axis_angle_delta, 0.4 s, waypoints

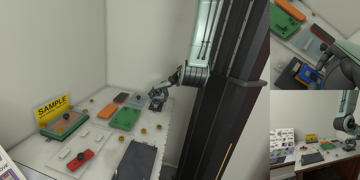R 76 -301 42, 4 0 -100, 85 -53 3, 18, tips 22 30 129, 23 82 131, 8 54 76, -13 51 67. Base. Camera 456 515 496, -23 -89 -40, -97 23 6

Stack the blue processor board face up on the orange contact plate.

position: 0.0 0.0 -0.5; rotation: -0.56 0.47 0.68 0.1; gripper: 0.3; thumb: 0.0 0.5 -0.2; index: 0.1 -0.5 -0.2; middle: 0.0 -0.1 0.1; ring: 0.0 -0.1 0.0
base: 0.0 0.0 0.0
